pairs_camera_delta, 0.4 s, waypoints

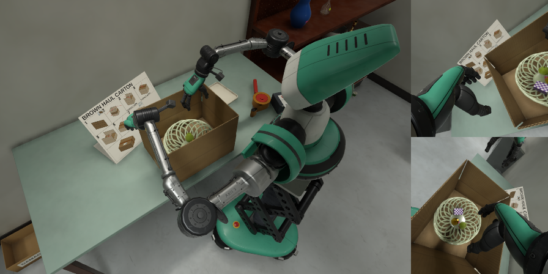R -37 -158 1091, 15 50 85, -84 52 -16, 85, tips 15 -2 125, 24 97 125, 6 98 125, -10 40 65, -21 39 59. L -237 -18 944, -1 60 80, 65 62 -45, 75, tips 15 -1 125, 21 -92 125, 4 -91 126, -13 -93 121, -27 -94 107. Base. Camera 1104, 1 -60 -80

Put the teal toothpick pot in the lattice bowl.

R: position x=+60 y=-77 z=+60 rotation rx=-0.8 ry=+4.3 rz=+8.4 grip=-9 thumb thumb_x=+0 thumb_y=+4 thumb_z=+0 index index_x=+0 index_y=-2 index_z=+0 middle middle_x=+0 middle_y=-8 middle_z=+1 ring ring_x=+0 ring_y=+0 ring_z=+1 little little_x=+0 little_y=+0 little_z=+0 | L: position x=+1 y=+0 z=+0 rotation rx=-0.1 ry=+0.0 rz=+0.0 thumb thumb_x=+0 thumb_y=+0 thumb_z=+0 index index_x=+0 index_y=+0 index_z=+0 middle middle_x=+0 middle_y=+0 middle_z=+0 ring ring_x=+0 ring_y=+0 ring_z=+0 little little_x=+0 little_y=+0 little_z=+0 | base forward=+0 left=+0 turn_left=+0.0
